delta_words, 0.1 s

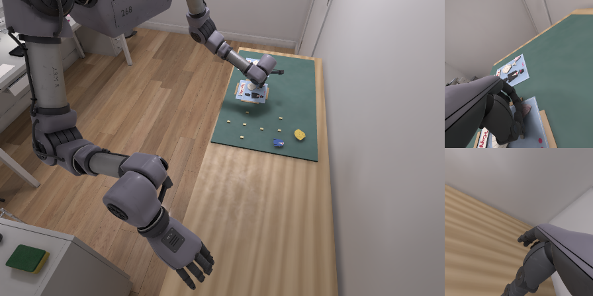R -63 614 161, 0 100 0, 84 0 -54, 96, tips 15 -12 123, 26 105 124, 5 106 125, -16 106 122, -40 102 103. L 226 822 1066, 1 100 0, 5 0 -100, 0, tips 15 -39 107, 21 -49 108, 5 -44 65, -12 -42 58, -28 -40 52. Base. Camera 1654, 2 79 61, 100 -3 0

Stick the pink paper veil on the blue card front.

R left 1t500500500 L down 1 tipaway 0t501496500i500504498m500501500r500501500l500500500 B500500500
